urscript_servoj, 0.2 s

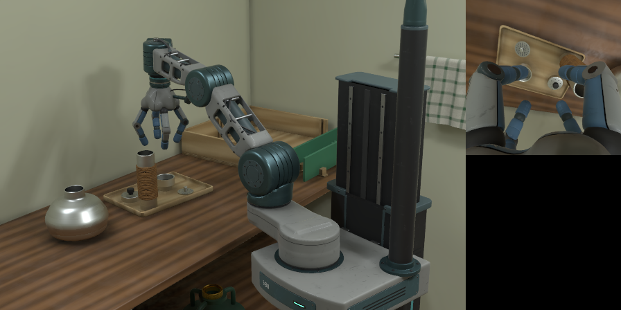R joints 97 -14 42 45 45 91 -108, 47 -642 195, 2 -4 -100, 94 -33 3, 73, tips 0 -46 158, 46 0 158, 0 46 158, -45 0 157. Torso joints 483. Base. Camera 1055 1039 813, -57 -75 -33, -79 61 -2
servoj([1.7012, -0.2503, 0.7322, 0.7796, 0.7794, 1.5955, -1.8894])
rq_move(138)
set_thumb([0.000, -0.046, 0.158])
set_index([0.046, 0.000, 0.158])
set_middle([0.000, 0.046, 0.158])
set_ring([-0.045, 0.000, 0.157])
set_torso([0.483])
set_base([0.000, 0.000, 0.0000])

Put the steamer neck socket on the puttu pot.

servoj([1.6915, -0.1683, 0.9119, 0.5842, 0.6404, 1.6015, -1.8203])
rq_move(139)
set_ring([-0.046, 0.000, 0.158])
set_base([0.000, 0.000, 0.0005])
